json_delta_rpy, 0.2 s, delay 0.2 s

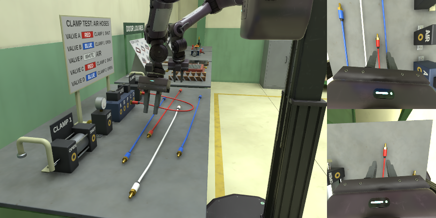R 422 -375 82, 5 -34 -94, -100 -8 -3, 28. L 450 166 81, 8 33 -94, 99 -16 2, 28. Base. Camera 241 1004 382, 18 -93 -32, -98 -19 0

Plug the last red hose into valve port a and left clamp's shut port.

{"right": {"position": {"x": -2.4, "y": -1.6, "z": -0.5}, "rotation": {"roll": 0.1, "pitch": 0.5, "yaw": -1.4}}, "left": {"position": {"x": -1.2, "y": 2.9, "z": -1.8}, "rotation": {"roll": 0.5, "pitch": -0.1, "yaw": 1.0}}}
